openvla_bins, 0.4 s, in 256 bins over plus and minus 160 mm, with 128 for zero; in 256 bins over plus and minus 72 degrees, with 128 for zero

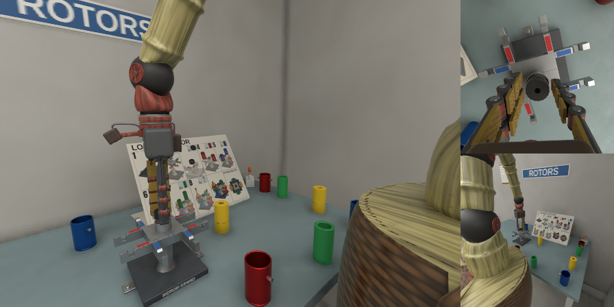R -149 123 454, 1 98 17, 42 15 -90, 42. Base. Camera 349, -2 -98 -18

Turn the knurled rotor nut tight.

128 128 128 127 47 113 81 128 128 128
